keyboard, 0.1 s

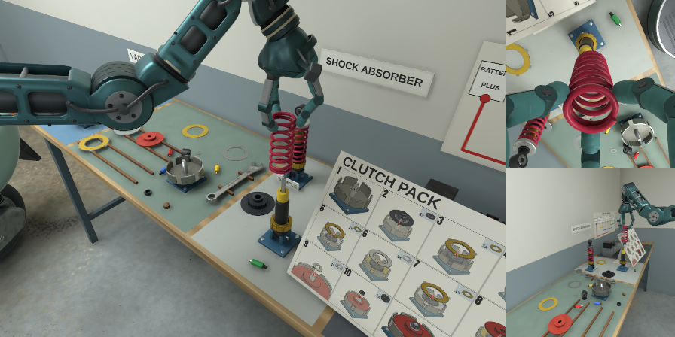R 57 296 556, 0 100 0, -98 0 18, 43, tips 0 -30 152, 26 15 152, -26 15 152. Base. Camera 1442, 0 60 80, 100 0 0

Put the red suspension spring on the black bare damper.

> d2 f15 w1 x15
